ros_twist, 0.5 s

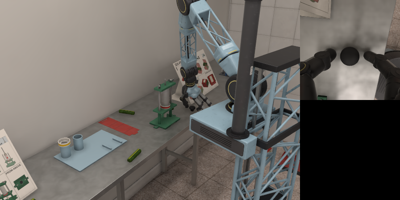R 590 -234 811, 9 -25 -96, -96 -30 -1, 56, tips 0 -40 176, 30 125 157, 0 39 178, -30 123 158. Base. Camera -696 1162 1729, 70 -57 -42, -64 -77 -1

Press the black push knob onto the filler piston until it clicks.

twist: {linear: {x: -0.003, y: -0.001, z: 0.000}, angular: {x: 0.00, y: 0.00, z: 0.00}}
gripper: {position: 0.049}
thumb: {thumb_x: 0.000, thumb_y: 0.011, thumb_z: 0.000}
index: {index_x: 0.000, index_y: 0.000, index_z: 0.000}
middle: {middle_x: 0.000, middle_y: -0.008, middle_z: 0.000}
ring: {ring_x: 0.000, ring_y: 0.000, ring_z: 0.000}
cmd_vel: {linear: {x: 0.000, y: 0.000}, angular: {z: 0.000}}
